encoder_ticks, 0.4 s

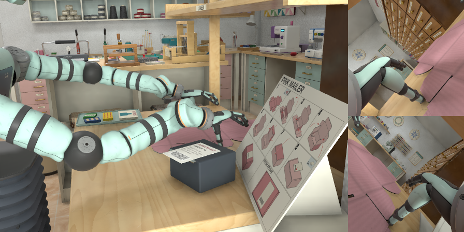R joints 70 19 -24 59 24 -39 34, 799 -70 818, 53 16 -83, 80 23 56, 81, tips 11 -14 102, 18 88 105, 3 89 106. L joints 79 53 -66 59 43 -15 50, 807 255 817, 53 -13 -84, -82 19 -54, 81, tips 15 7 104, 18 -89 104, 3 -90 105. Torso joints 128. Base. Camera 458 -1001 1142, 17 95 -26, 98 -18 -3
2844,2264,1777,2722,2320,1607,2432,81,11,-14,102,18,88,105,3,89,106,2951,2646,1297,2721,2537,1882,2618,81,15,7,104,18,-89,104,3,-90,105,128,0,0,2048

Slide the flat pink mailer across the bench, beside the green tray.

2884,2344,1604,2731,2306,1641,2616,81,14,-9,104,18,89,105,3,89,106,2940,2644,1317,2724,2518,1885,2619,81,12,9,104,18,-89,105,3,-89,105,129,0,0,2048
